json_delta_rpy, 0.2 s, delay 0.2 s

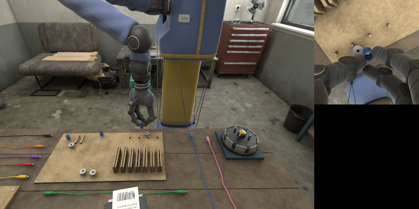R 665 -262 92, 1 0 -100, -48 -88 -1, 0, tips 0 -12 176, 15 17 179, -15 4 175. Base. Camera 1228 -191 579, -82 -1 -57, -2 100 1

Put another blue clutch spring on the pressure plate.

{"arm": {"position": {"x": 1.6, "y": 44.5, "z": 11.2}, "rotation": {"roll": -0.1, "pitch": 0.0, "yaw": 3.4}}}
